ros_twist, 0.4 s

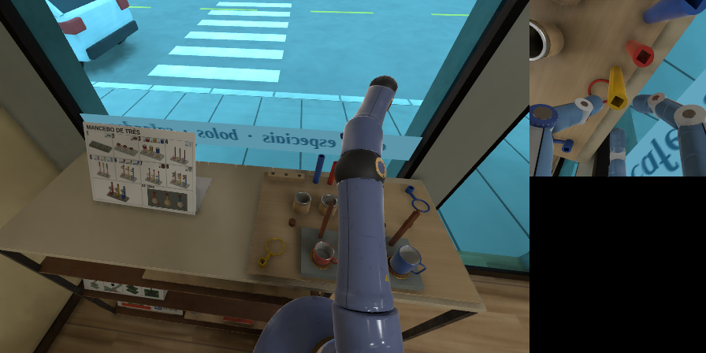R 682 -93 167, 4 -1 -100, 100 1 4, 37, tips 0 -27 146, 23 13 146, -24 14 147. Base. Camera 20 161 698, 69 9 -72, 12 -99 0

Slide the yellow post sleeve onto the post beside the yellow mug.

twist: {linear: {x: -0.002, y: 0.005, z: -0.076}, angular: {x: 0.00, y: 0.02, z: 0.00}}
gripper: {position: 0.038}
thumb: {thumb_x: 0.000, thumb_y: 0.000, thumb_z: 0.000}
index: {index_x: 0.000, index_y: 0.000, index_z: 0.000}
middle: {middle_x: 0.000, middle_y: 0.000, middle_z: 0.000}
cmd_vel: {linear: {x: 0.000, y: 0.000}, angular: {z: 0.000}}
